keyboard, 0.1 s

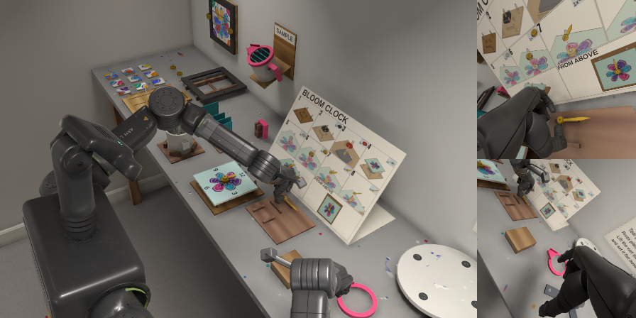R 174 846 573, 0 100 0, 56 0 83, 61, tips 15 -5 125, 15 99 125, 6 43 74, -10 41 65, -21 39 59. L 137 950 998, 2 100 3, -53 4 -85, 13, tips 17 -27 106, 17 -67 108, 6 -44 74, -10 -40 66, -21 -39 59. Base. Camera 979, 0 63 78, 100 0 0

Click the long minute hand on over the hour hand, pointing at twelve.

L> d1 f5 w1 x1
